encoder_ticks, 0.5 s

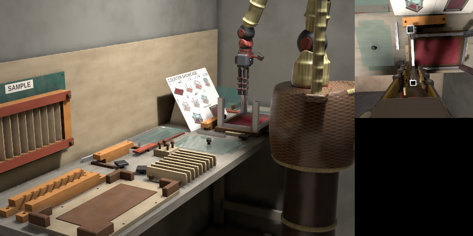R joints 16 -7 41 122 0 24 -11, 361 -95 1075, 1 0 -100, -10 -99 0, 28. Torso joints 397. Base. Camera -363 2242 1556, 41 -88 -25, -91 -42 -1
2235,1965,2516,3431,2053,2321,1923,28,397,0,0,2048

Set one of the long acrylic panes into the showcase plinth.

2389,2026,2522,3371,2051,2319,1771,68,397,0,0,2048
